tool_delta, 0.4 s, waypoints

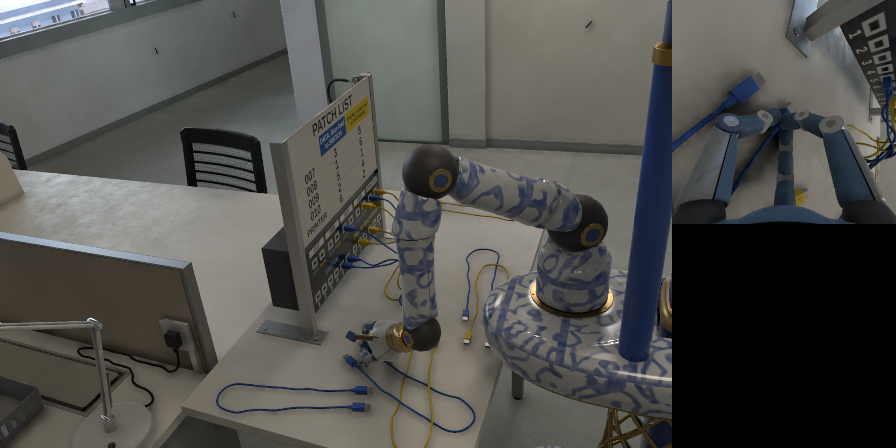R -36 921 1117, -45 62 65, 55 -38 75, 5, tips 0 -12 144, 4 2 139, -11 9 145. Base. Camera 938, -6 47 88, 99 12 0

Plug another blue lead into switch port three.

R511506490500499500498t499518489i493495497m520478481 B500500500
